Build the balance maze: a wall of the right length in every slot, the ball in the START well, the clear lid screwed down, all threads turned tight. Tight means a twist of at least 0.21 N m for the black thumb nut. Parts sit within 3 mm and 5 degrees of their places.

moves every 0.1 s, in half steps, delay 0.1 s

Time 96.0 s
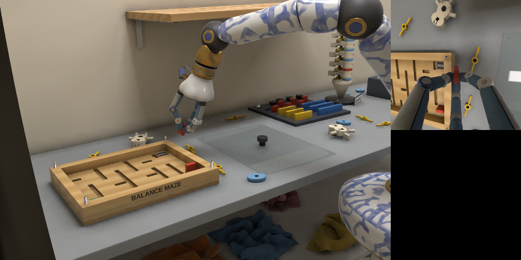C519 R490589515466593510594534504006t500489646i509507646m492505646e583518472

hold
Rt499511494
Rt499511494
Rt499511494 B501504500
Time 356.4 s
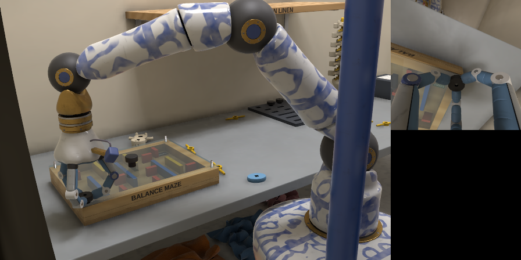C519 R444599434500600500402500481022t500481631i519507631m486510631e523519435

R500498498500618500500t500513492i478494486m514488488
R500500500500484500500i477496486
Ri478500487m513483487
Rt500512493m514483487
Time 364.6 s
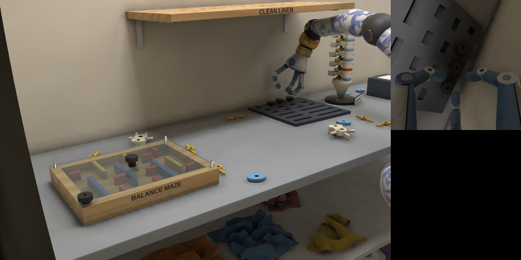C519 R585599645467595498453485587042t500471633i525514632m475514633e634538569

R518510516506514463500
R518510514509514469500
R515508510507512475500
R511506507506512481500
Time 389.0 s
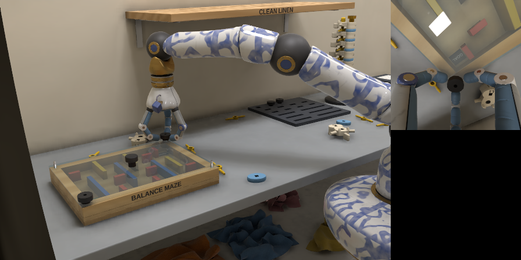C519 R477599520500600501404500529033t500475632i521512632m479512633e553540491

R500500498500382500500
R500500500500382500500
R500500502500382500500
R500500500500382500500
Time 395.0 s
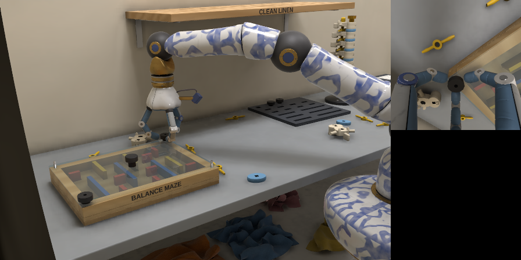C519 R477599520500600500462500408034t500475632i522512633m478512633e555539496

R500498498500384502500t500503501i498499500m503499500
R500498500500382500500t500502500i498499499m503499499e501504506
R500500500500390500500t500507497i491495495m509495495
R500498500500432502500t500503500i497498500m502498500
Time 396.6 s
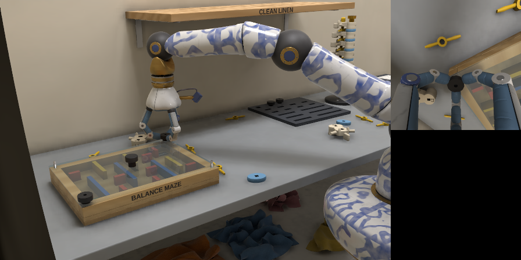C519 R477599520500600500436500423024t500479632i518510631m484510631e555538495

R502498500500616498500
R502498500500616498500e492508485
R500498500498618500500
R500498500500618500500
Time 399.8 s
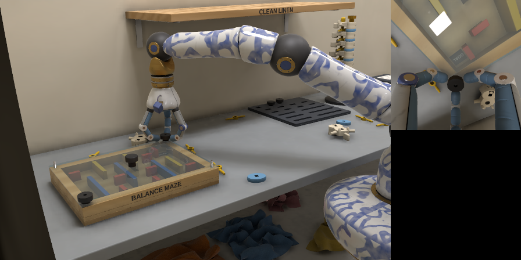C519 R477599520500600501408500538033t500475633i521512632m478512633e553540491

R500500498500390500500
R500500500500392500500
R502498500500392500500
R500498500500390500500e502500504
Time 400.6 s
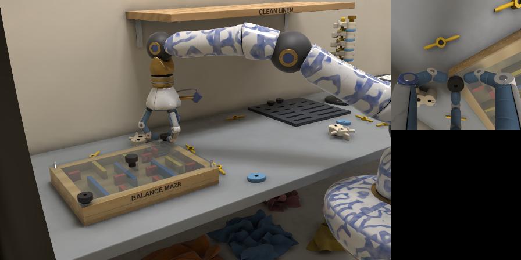C519 R477599520500600500472500404033t500475633i521512632m478512633e555539495

R500500500500390502500t500503500i498499500m502499500
R502498500502392500500t500506500i496498500m504498500
R502500502502400500500m504498500
R500500500500436500500t500504500i496497500m504498500
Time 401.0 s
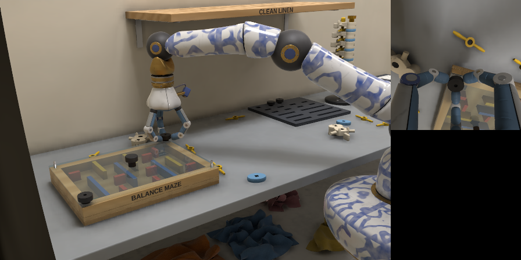C519 R477599520500600501550500413027t500479633i518511632m481511633e556538498

Rt500498500i496497500m501500500
Rt500499499i499499499m502500499
Rt500506496i492495495m509496495
R500500500500508500500t500510494i488494491m513493491
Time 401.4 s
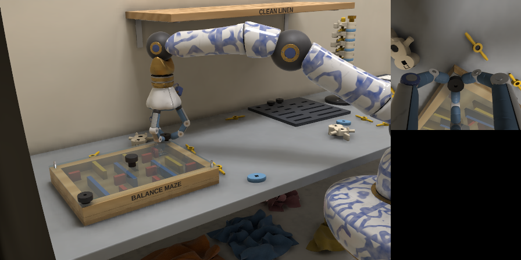C519 R477599520500600500558500419025t500479632i517510632m482510633e556538498

R500500500500550500500t500508496i490494493m511494493
R500498500500594502500t500509495i488494492m512494492
R500498500500614500500t500510494i486493490m513493491
R500498500498618500500t500511494i484492489m515492490e494504483
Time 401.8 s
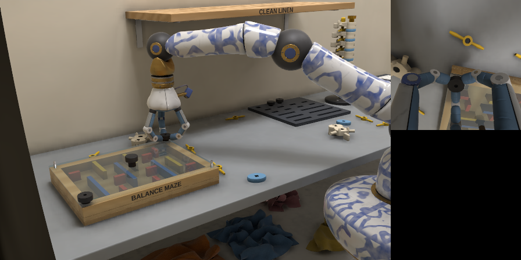C519 R477600520500600500503500400023t500480632i517509632m483509632e555538497

R500498500498618500500t500512493i482490487m517490488
R500498500500618500500t500514492i480489485m518490486
R500498500500618498500
R500498500500618500500
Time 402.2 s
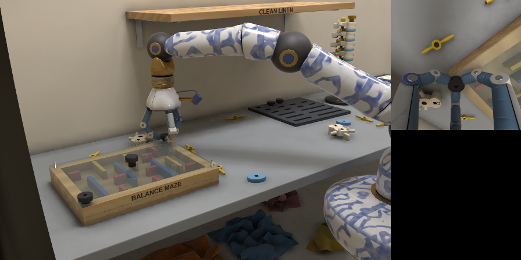C519 R477600520500600500423500436022t500481632i517509631m484509631e554539494

R500498500498618500500i480490485
R500498498498618500500
R500498498500618500500t500510494i483493489m512491491
R500498498500618500500
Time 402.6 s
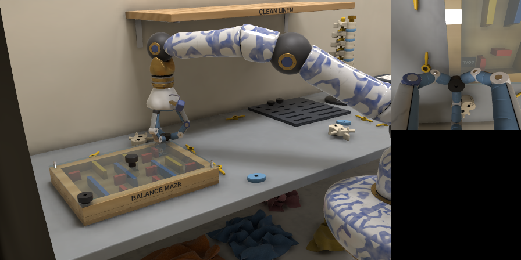C519 R477600520500600500405500531021t500481632i518503631m486513631e554539491

R500498502500618500500i483499490m510487491
R500498502500618500500t500510494i481501490m510485490
R500498502498618500500t500512492i479501488m511482488e492506485
R500500500500494500500t500513491i477501486m512480486e500500500
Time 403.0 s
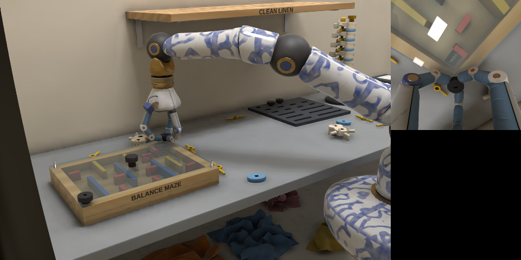C519 R477600520500600500454500589022t500481631i518501630m488515631e553541489

Ri477503486m511478486
R502498502500480500500t500513492i478502487m513478486
hold
hold
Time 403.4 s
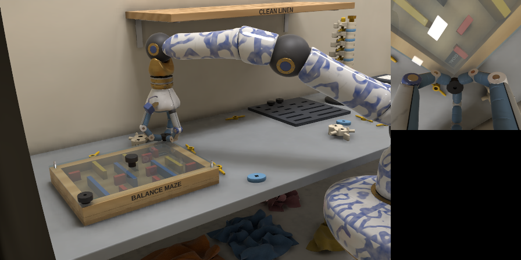C519 R477600520500600501433499574021t500481631i516504631m484513632e553540490

Rt500512493i482498488m516483486
R504496504t500505497i492499496m508492495
Rt500499500i499500500m501500500
Ri500501500m499500500
R502496502t500498499i500501499m498500500
R502494502i500502499m498500500
R502490502504500500500t500496500i502503499m496501500
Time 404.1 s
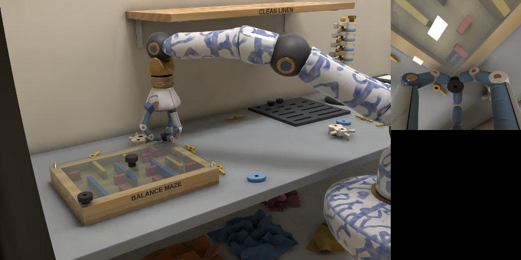C519 R477599520500600501433499575026t500479631i519504632m482514632e553540490

R502484500512500499500t500492501i507508500m493502500
R502478498520502498500t500493501i508509500m494501500
R506474501528504499500i506509501
R523472511534508502500i502504501
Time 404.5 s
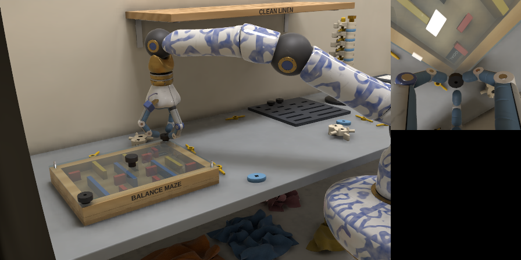C519 R477595520501599512434492575040t500472632i525512632m476515632e554538485

R545470525535512510500t500500501i499501501
R574478548526518517500m499499500
R596492568513520523500
R603502577503518524500
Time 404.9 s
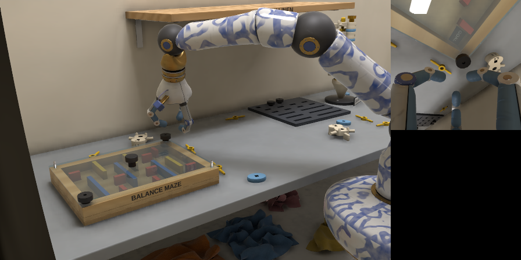C519 R489590529494594532444470578042t500471633i525514633m475515632e569520475

R602506579497516523500
R598508582493514523500
R598508584491514523500e570460534
R596506586491514523500
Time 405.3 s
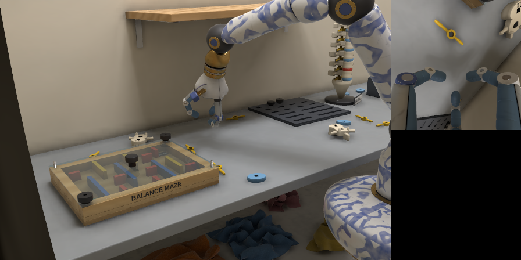C519 R511592547480593530460464584041t500471633i525514633m475514632e587508481

R594504586490512521500
R592504588490510521500
R591504590491508523500
R589502593489506523500
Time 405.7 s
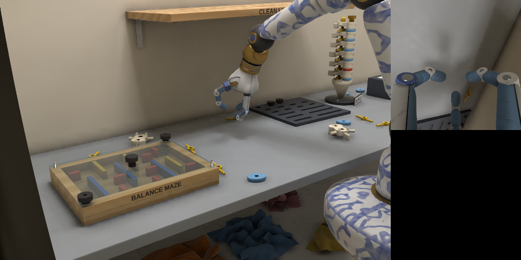C519 R531593565467591526474465590041t500471633i525514633m475514632e599504491

R587502597488500521500
R582504599490492519500
R578508602490484517500
R570510607492472515500e482550611
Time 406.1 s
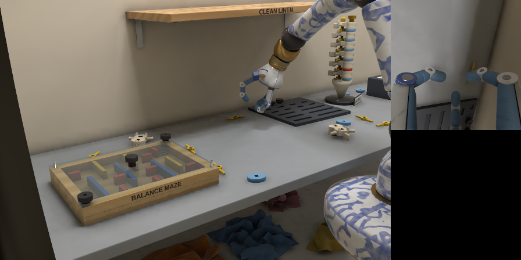C519 R549594586452586517477469592041t500471633i525514633m475514632e600507508

R563510614491464513500
R549508611490462503500
R538506606489462493500
R528508591498468480500
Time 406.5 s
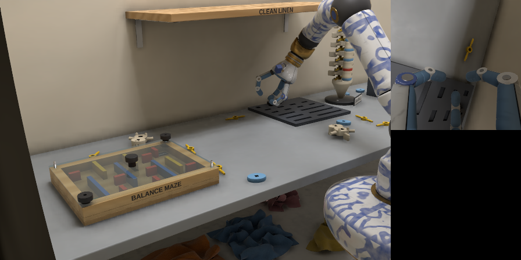C519 R562596610446584496454475585041t500471633i525514633m475514632e599527537

R523512578510478467500
R515510561518486462500
R507512545522492461500
R504510534524494463500
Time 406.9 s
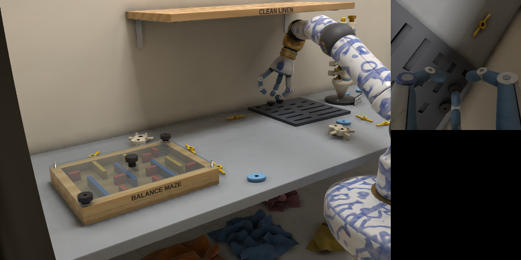C519 R568598626469595495436484575041t500471633i525514633m475514632e597543548

R501508526521496469500
R500508522517498474500
R502506516514498478500
R499502510509498487500
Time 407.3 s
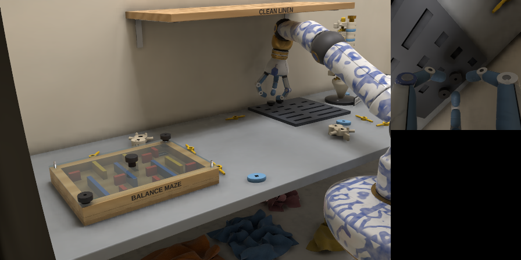C519 R569600631490599507431488571041t500471633i525514633m475514632e591545547

hold
R500500500502500498500
hold
hold
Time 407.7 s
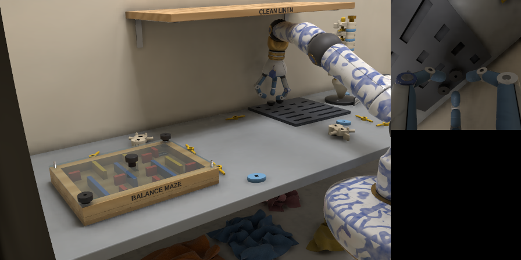C519 R569601632494599510430489570041t500471633i525514633m475514632e590545547

R500502502
R498514504498500498500
R497526506t500503500i497499500m502499500
R496530504498500498500t500505500i495498500m504498500
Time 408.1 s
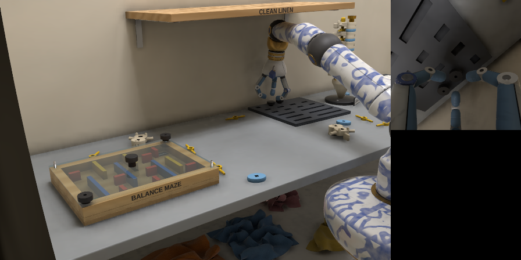C519 R569603633495599509430490570041t500472633i525514633m475514632e591548549

R498526500498500498500
R498514500t500504500i496497500m504498500
R500504500t500503500i496497500m504498500
Rt500503500i496497500m504498500
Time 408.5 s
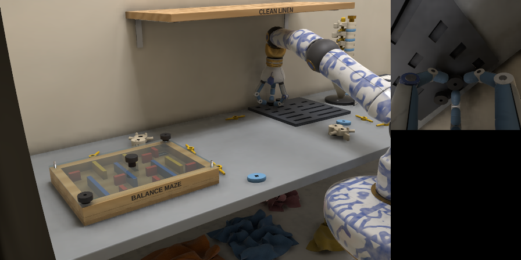C519 R569607633496600508430492571031t500477633i520512633m479512632e590550549

Rt500503500i495497500m504498501
Rt500504500i498499500m504498501
Rt500501499i497498498m502499499
Rt500503497i493496495m506496495
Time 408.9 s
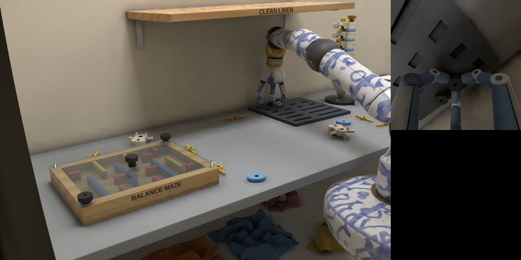C519 R569607633496600508430492571025t500479634i518510634m482511634e590550549

Rt500506495i489494492m510494492
R500496500t500507495
R500476500500500502500
R500458500502500504500
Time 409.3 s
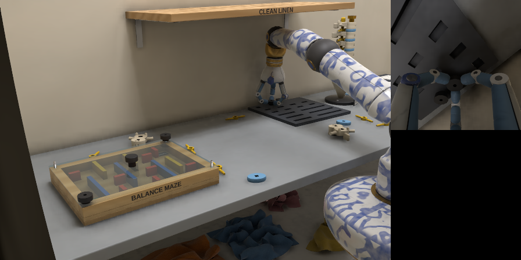C519 R569605633495600508430491571023t500480632i516509631m482510631e591550550

R502458498501502508500i491495495
R501466494496502517500t500503498i494496497m506497497
R503478488489502525500
R504486481483504532500
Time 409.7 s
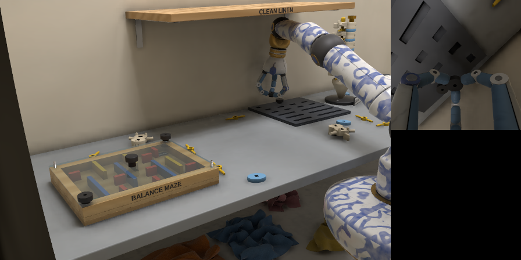C519 R569598632483599505432485572024t500479632i516509632m483510632e595546549

R503490472478504537500t500505497m507497496
R501490460476502541500i492496495m508496495e530470495
R501492439483502542500t500506497i491495495m509495495e516434464
R499494418488502540500i491495494
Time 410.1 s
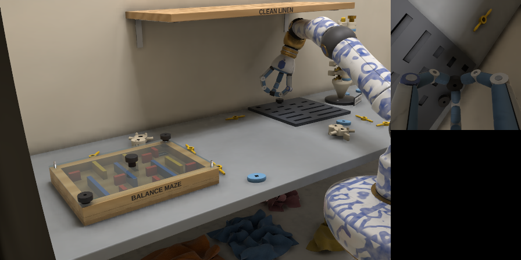C519 R568596622455589492440477576023t500479632i516509632m483510631e601537546

R492494396503500526500m509495495
R485494383521496510500
R477490372532486496500
R469490369537472486500
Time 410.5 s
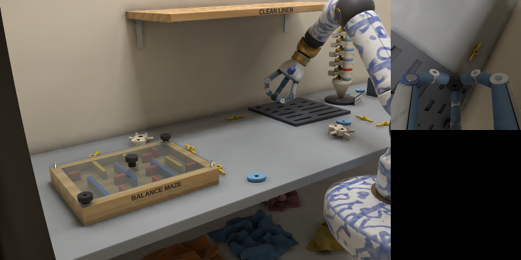C519 R564594598445584501440460569023t500479632i516509631m483510631e603513521

R459492372539454475500
R454494374539440469500
R448496379534430466500
R445496383530422464500
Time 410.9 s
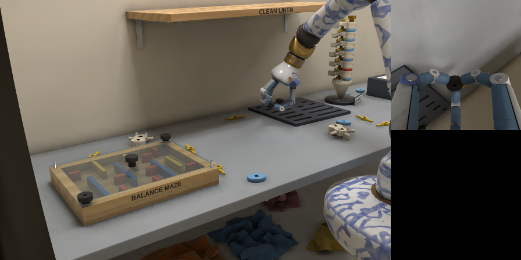C519 R555593570460592507412460525023t500479632i516509631m483510631e609502498

R443496388526418467500
R443498390521416469500
R444498392517414472500
R444498392513412476500
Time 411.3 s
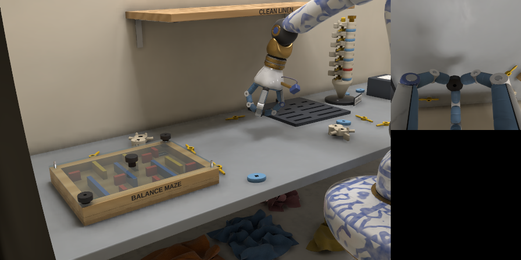C519 R541593543480598505414485452023t500479632i516509631m483510631e610501490

R445498389512412481500t500507497i492495495m509494494
R445498389508412483500
R445498389506412485500
R443498390505410487500
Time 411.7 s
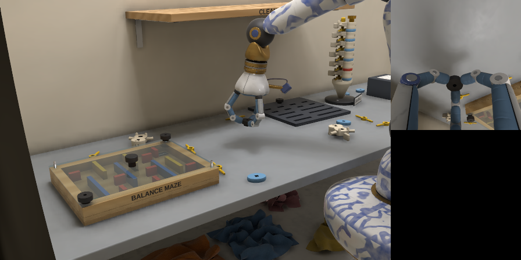C519 R531593521490599502454497411023t500479632i516509631m483509631e606501487

R443500390505410491500
R443500390503410494500e460510482
R448500393501412494500
R450500397499418494500
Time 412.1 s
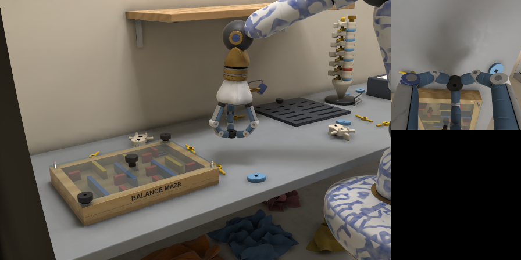C519 R518593497496600501522502402023t500479632i516509631m483509631e597503484

R453500409500426496500
R461502420500436498500
R469502435500448498500
R474502451500460498500
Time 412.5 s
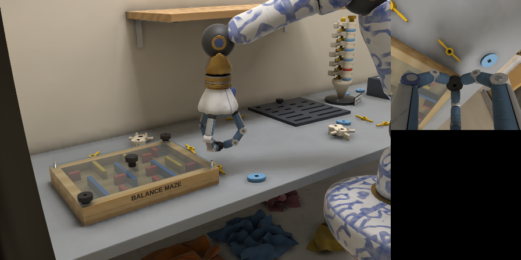C519 R509593479499600500566501425023t500479632i516509631m483509631e588507482

R484502470498474500500
R495500489
R500498498t500504498i495497498m505496496
hold
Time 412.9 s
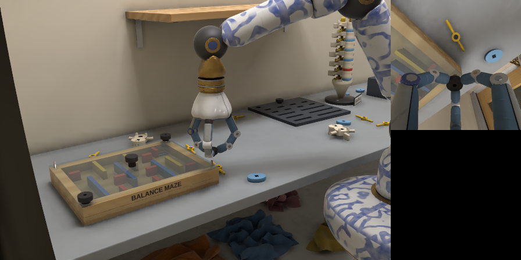C519 R507593475500600499574500433024t500479632i516509632m482509631e586508482

hold
R502502500
R502508500502500500500
R502508498
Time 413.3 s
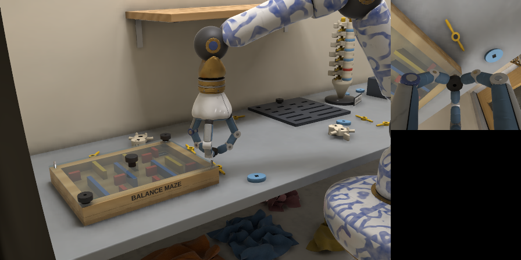C519 R508594475500600500574500433024t500479632i517509632m482509631e586508481

R500508496
R500508496
R499508494500500498500
R499506494
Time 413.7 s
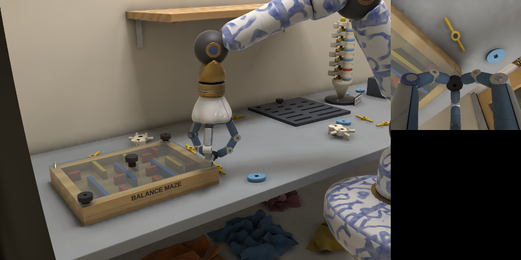C519 R507596474500600500574500433024t500479632i517509632m482509631e585509481

R499506494
R500506498
R500508500
R500506502t500506497i494496496m506496496
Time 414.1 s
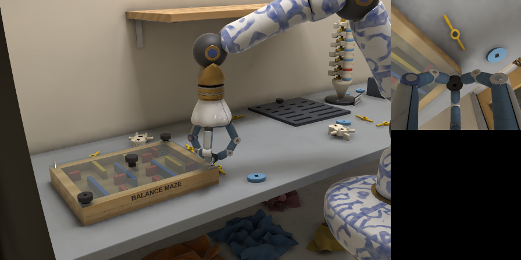C519 R507597474501600500574500433024t500479632i517509632m482509631e584509481

hold
hold
R500502500500550502500t500504498i496497498m505497498
R500504500500598502500t500503498i497497498m504497498
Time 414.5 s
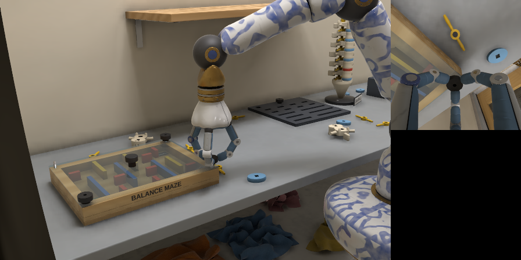C519 R507598474500600500563500423024t500479632i517508632m482509631e584509481

R500504500500614500500
R498506500500616500500i497498498m503497498e498502478
R498506500500618500500i496498498
R500504502498616498500t500504498i495498498m504496498
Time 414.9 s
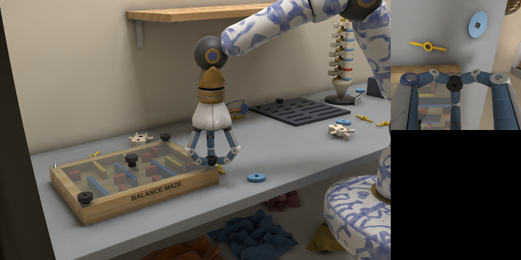C519 R507598473499600500480500402024t500478632i517508631m482509631e584509477

R500504502498616498500t500505498i494497498m505496498
R500504502500616498500t500506497i493496497m506495497
R500504502500616500500
R500504502500618500500e500502478
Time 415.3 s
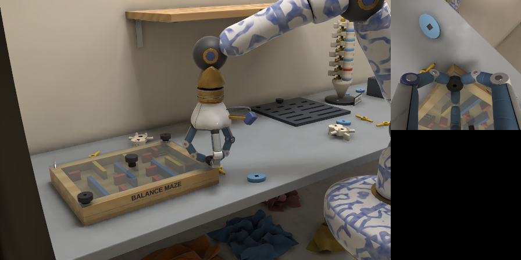C519 R507598473499600500412499453024t500479632i517508631m482509631e584509474

R500504504500618498500i494496497
R502504504498616498500
R502504504498616500500t500505498
R502504502500616498500i494497498m505495498
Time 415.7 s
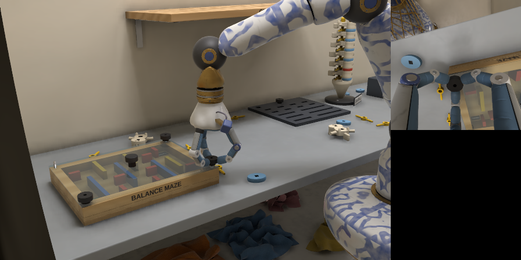C519 R506598474499600500408499539024t500479632i517508632m483510631e584510470

R502504502500616498500e497506474
R504506502500616500500m504495498
R504506502500616500500t500504497
R504506502498616498500t500504498i495497498
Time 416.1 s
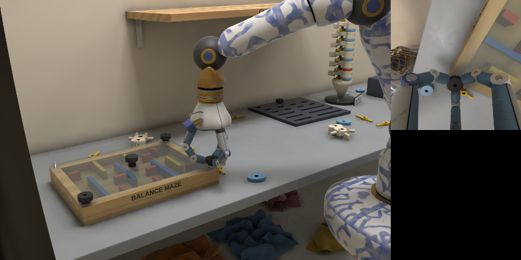C519 R507598474499600500472500596024t500479632i517509632m483509631e584511465

R504504500498616498500t500503498m503496499
R504504500500616500500t500504498
R504506500500616500500e498508468
R504506498500618498500
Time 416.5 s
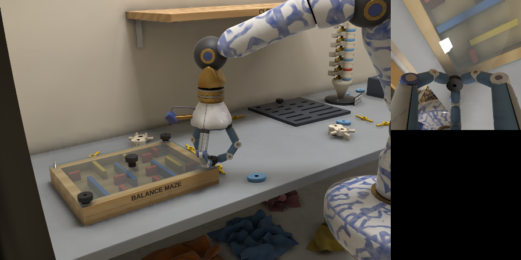C519 R507598474499600500557501582024t500478632i517508632m483509631e584512460

R502504498500618498500
R502504498500600500500t500504498i496499498m502497499
R500504498500516500500t500501500i499499500m501499500
R498504498500428500500t500499500i501500500m499500500
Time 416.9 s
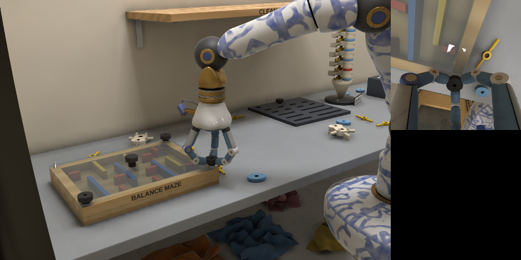C519 R507598474499600500592501538024t500478632i517509632m483509631e584513456

R498502498500390500500t500498500i501500500m499501500
R500502498502380500500t500498500i502500500m499501500
R500500500502380500500t500497500i502501500m498502500e502494520
R500500500500382500500t500498500
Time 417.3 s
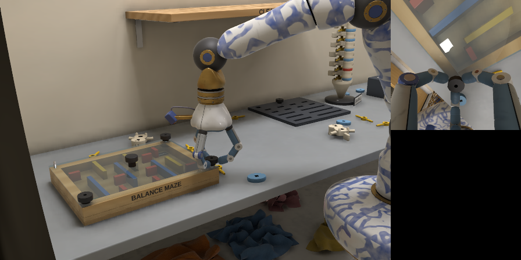C519 R507599474500600501531499595029t500476632i520510632m481510631e584511461

R500500500500382500500t500499500
R502498502500382500500i501500500
R500498500500382500500i501501500
R500500500500384500500i501502500m499501501
